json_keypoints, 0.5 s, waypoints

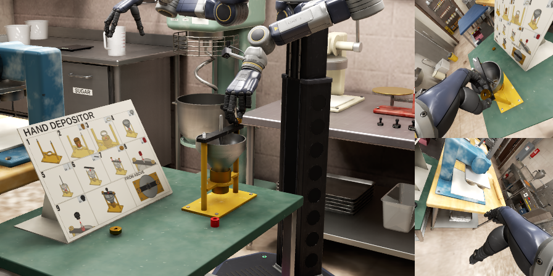R 483 -238 1198, 0 0 -100, 100 0 0, 96, tips 15 -12 123, 21 106 124, 4 106 125, -13 107 122, -28 104 102. L 376 360 1009, -1 0 -100, -86 -51 1, 20, tips 16 -29 124, 23 -64 125, 6 -65 125, -10 -41 58, -21 -40 53. Base. Camera 1233 1873 1419, -44 -86 -26, -89 45 0
{"right": {"points": [482.1, -238.3, 1317.7, 424.5, -238.3, 1197.5, 540.5, -238.5, 1197.9], "thumb": [15.0, -12.0, 123.1], "index": [21.1, 105.7, 124.2], "middle": [4.0, 106.3, 125.3], "ring": [-12.5, 106.7, 121.6], "little": [-28.1, 104.4, 102.2]}, "left": {"points": [376.5, 360.5, 1128.8, 358.1, 349.7, 1009.0, 393.0, 370.3, 1008.7], "thumb": [16.1, -29.3, 124.0], "index": [23.3, -64.3, 124.8], "middle": [6.0, -65.3, 124.8], "ring": [-9.6, -40.7, 57.8], "little": [-21.1, -40.0, 53.0]}, "base": [0.0, 0.0, 0.000]}

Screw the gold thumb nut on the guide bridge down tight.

{"right": {"points": [482.5, -238.3, 1317.4, 424.8, -238.2, 1197.2, 540.8, -238.5, 1197.6], "thumb": [14.9, -12.0, 123.1]}, "left": {"points": [376.3, 361.2, 1129.6, 363.1, 361.2, 1009.6, 388.4, 360.2, 1009.5], "thumb": [16.5, -49.6, 117.1], "index": [22.5, -55.0, 122.1], "middle": [5.4, -55.7, 121.1], "ring": [-10.6, -41.9, 56.1], "little": [-21.2, -41.2, 51.4]}, "base": [0.1, -0.1, 0.000]}
